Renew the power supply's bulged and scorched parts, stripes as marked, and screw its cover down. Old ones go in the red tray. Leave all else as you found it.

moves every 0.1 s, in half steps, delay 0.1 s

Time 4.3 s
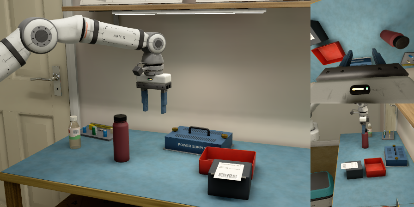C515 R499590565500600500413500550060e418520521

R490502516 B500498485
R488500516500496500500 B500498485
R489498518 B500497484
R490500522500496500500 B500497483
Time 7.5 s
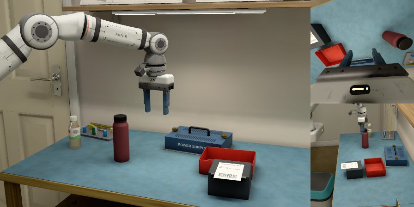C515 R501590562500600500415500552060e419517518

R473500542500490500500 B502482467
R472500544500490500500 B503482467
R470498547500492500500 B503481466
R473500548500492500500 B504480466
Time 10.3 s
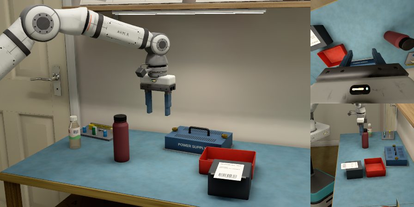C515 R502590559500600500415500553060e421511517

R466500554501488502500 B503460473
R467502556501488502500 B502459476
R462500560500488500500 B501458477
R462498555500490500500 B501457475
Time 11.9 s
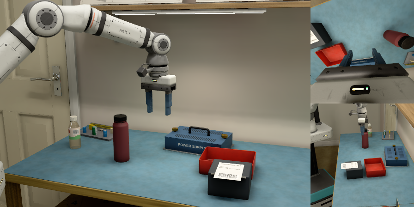C515 R502590562500600500414500552060e423508518

R476500537500492500500 B499448475
R472502544500490500500 B499448477
R466498548500490500500 B499447477
R472500546500492500500 B499446481
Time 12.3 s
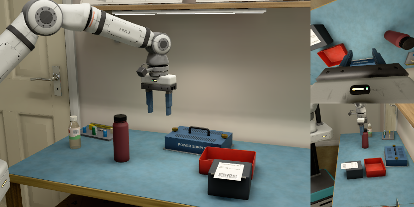C515 R503590560500600500415500553060e424507517

R467500550500492500500 B498446479
R469498543500492500500 B498445479
R474502537500492500500 B498444478
R475500535500492500500 B498444475
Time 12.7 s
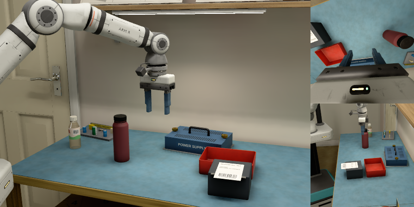C515 R502590562500600500414500552060e424507518

R478500532501494502500 B498443478
R474500539501492502500 B498443480
R472500544500492500500 B498442480
R473500542500492500500 B498441484
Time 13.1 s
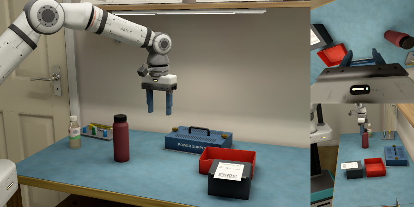C515 R503590560500600500415500553060e425506516

R470498545500492500500 B497441485
R474498539502492499500 B497440485
R476500532502492499500 B497440481
R480500525500494500500 B497439481
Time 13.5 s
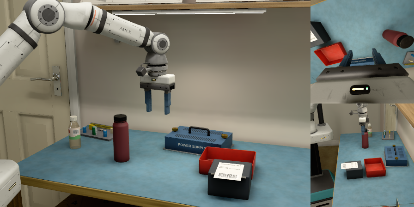C515 R502590563500600500414500551060e425506517

R481502527500494500500 B496439483
R476500532500494500500 B496439482
R478498525500496500500 B496438478
R487500519500496500500 B497438480
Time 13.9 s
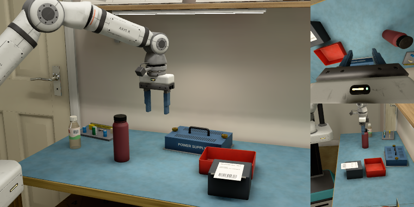C515 R501590563500600500414500551060e425505517

R483502526500494500500 B497438481
R480500531500494500500 B497437486
R474500539500494500500 B496436491
R474498539500494500500 B495436489
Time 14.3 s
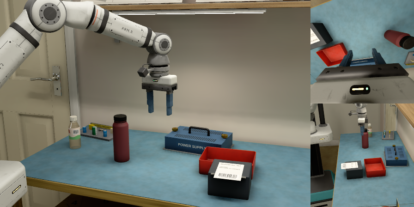C515 R503590562500600500415500552060e426505516

R479498527500494500500 B495436485
R489500514 B496436481
R492500509500498500500 B496436481
R489500514500496500500 B496435486
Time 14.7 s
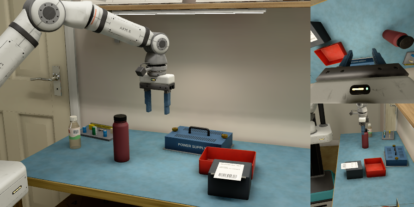C515 R502590562500600500414500552060e425505516

R481500527500494500500 B495435489
R481498529 B495434489
R485498521500496500500 B495434487
R491502511 B496434488
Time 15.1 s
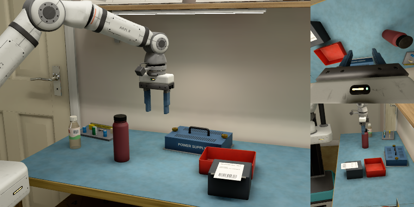C515 R501590563500600500414501551060e425504516

R489500514500498500500 B495434488
R490498516500496500500 B495434493
R485500521500496500500 B495433493
R488500516 B495433493
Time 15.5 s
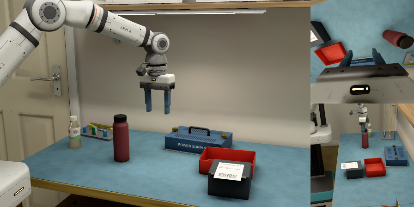C515 R502590563500600500414501551060e426504516

R491500513500498500500 B495433494
R491498511500496500500 B495433492
R496500507 B495433494
R496500507 B495433495
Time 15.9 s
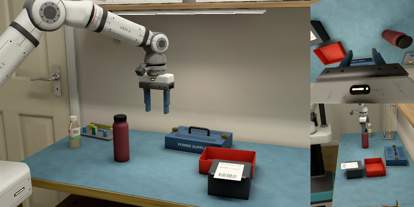C515 R501590564500600500413500550060e426504516

R492498507 B495432495
R493500504500498500500
R495500506 B495432496
R496500507
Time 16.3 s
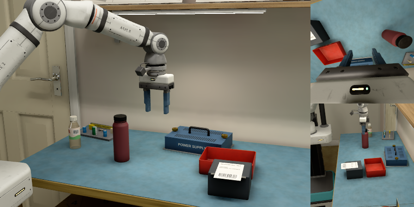C515 R501590564500600500413500550060e426504516

R491500513500498500500
R486498515 B495432499
R488498510500498500500 B497432499
R493500504 B498432501
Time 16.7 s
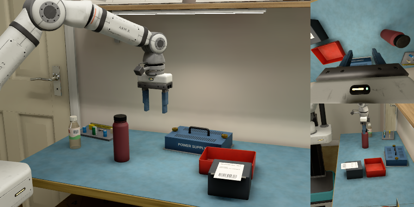C515 R500590566500600499413500550060e425504517

R490502507 B499432509
R475500526500496500500 B500432512
R475498526 B502432515
R478500517500496500500 B503432517
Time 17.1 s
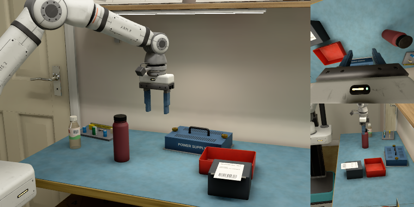C515 R501590565500600500413500550060e427503515

R477500515 B503432517
R475498514 B504432518
R476498509 B506432518
R477500507 B507432519
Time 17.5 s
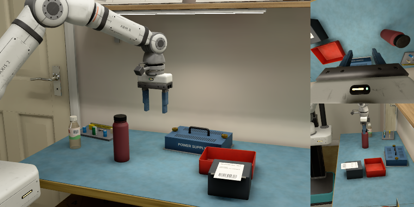C515 R500590566500600500413500549060e427502515

R478500509 B508432519
R474500510 B509433519
R473500508 B509433519
R473500508 B510433519
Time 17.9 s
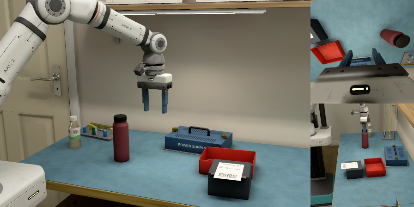C515 R500590566500600500413500549060e429500514

R472498511500498500500 B511433519
R472500511 B511433519
R471500509 B512434519
R469498509 B512434519
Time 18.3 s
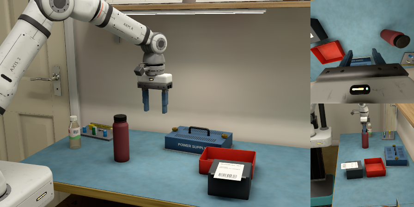C515 R500590567500600500413500549060e432497512

R469500509 B512434519
R467500510 B513434519
R467500510 B513435519
R468500512 B513435519
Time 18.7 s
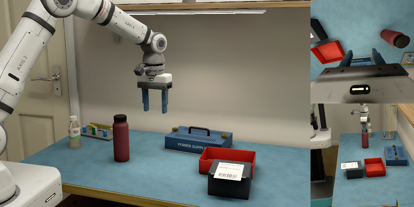C515 R500590566500600500413501549060e435495510

R466500510 B513435519
R467498510 B513435519
R469498509 B513436519
R470500511 B513436519
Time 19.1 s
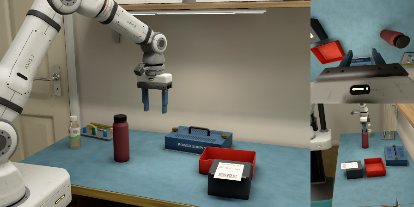C515 R500590566500600499413501549060e438493507

R468502512 B513436519
R467500510 B512436519
R469498509 B512436519
R471498509 B511437519
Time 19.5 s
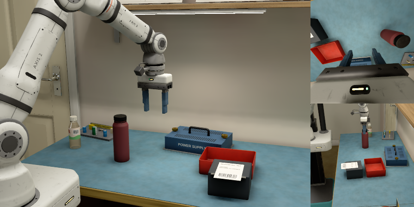C515 R500590566500600499413501549060e441492505

R473500508 B511437519
R473500508 B511437519
R474500510 B510437519
R476500509 B509437519
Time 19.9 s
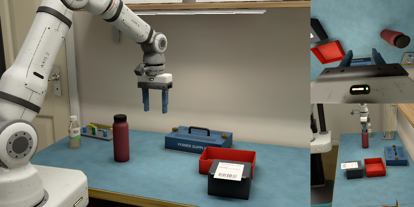C515 R500590566500600499413501549060e445490503

R475498508 B508438519
R479500506 B507438519
R481500506 B507438519
R483500505 B506438519
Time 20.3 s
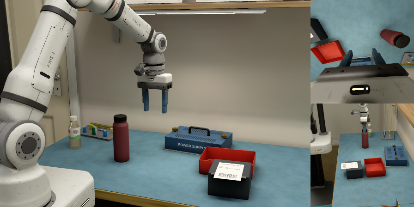C515 R500590566500600499413501549060e447490502

R483500505 B505438519
R483500507 B504438519
R487498506 B503438519
R490498503 B502438519
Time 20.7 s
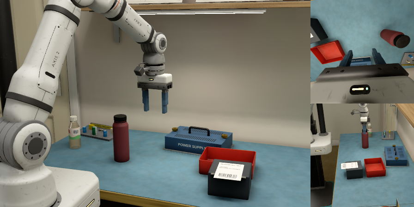C515 R500590567500600499413501549060e449489500

R492500502 B501438519
R492500502 B500439519
B499439519
hold
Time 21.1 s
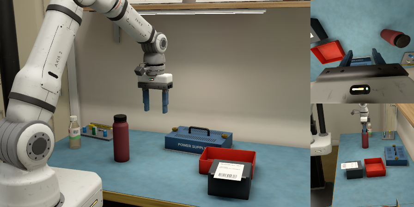C515 R500590567500600499413501549060e451489500

R498500501
R501500498500502500500
R510500491
R515500489501504502500
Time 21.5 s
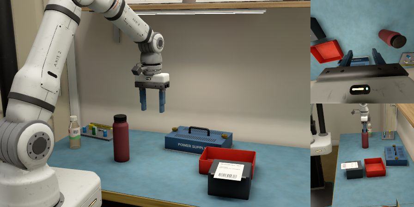C515 R498590568500600499412501548060e450489500

R508500493
hold
hold
R501500498
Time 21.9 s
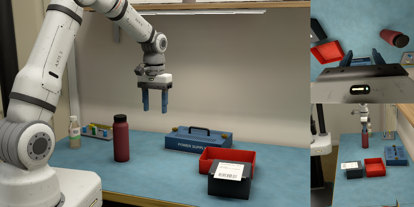C515 R499590567499600500413500548060e451489500

hold
hold
R498500501 B500500499
R497500503 B500500497
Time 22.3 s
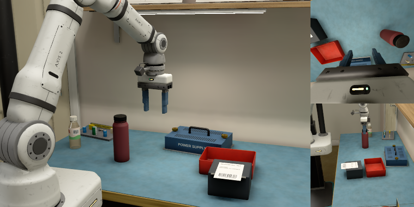C515 R500590567500600500412500548060e451489500

R497500503500498500500 B497500489
R498500501500500500500 B495500482
R498498499 B496499477
R498500501500498500500 B497499474
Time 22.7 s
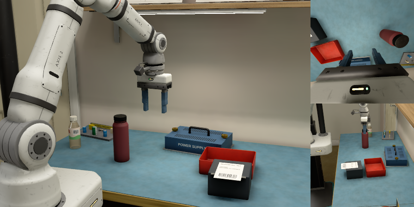C515 R500590567500600500413500549060e451489500

R490500509500496500500 B498500472
R482500518500496500500 B499500469
R481500518500494500500 B499500467
R477500520500492500500 B499500466
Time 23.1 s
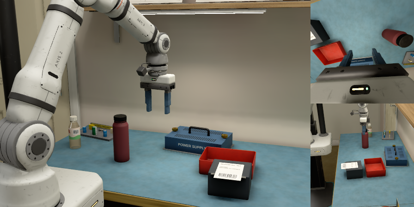C515 R502590564500600500414500551060e452489499

R474500525500494500500 B499500465
R474500525500494500500 B500499464
R474500525500492500500 B500500465
R474500525500492500500 B500500466
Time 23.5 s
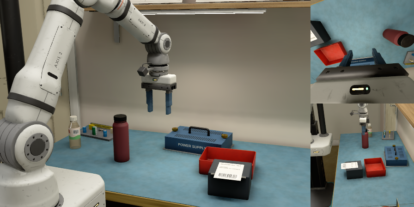C515 R503590563500600499414500552060e452489498

R474500525500492500500 B499500469
R476500524500492500500 B499500471
R476500524500494500500 B500500474
R479500519501494502500 B500500479
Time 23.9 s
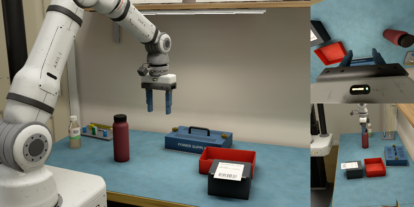C515 R503590564500600499414500551060e452490498

R480500517501494502500 B500500484
R481500518500494500500
R484500515
R484500515500496500500 B502500494
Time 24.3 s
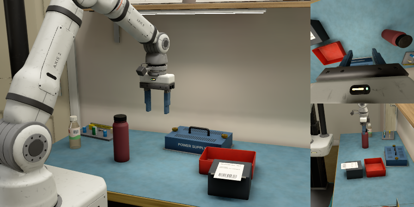C515 R501590565500600499413500550060e451490498

R483500513 B505500494
R486500510 B506500495
R483500512502498499500 B507501495
R477500515 B509501495
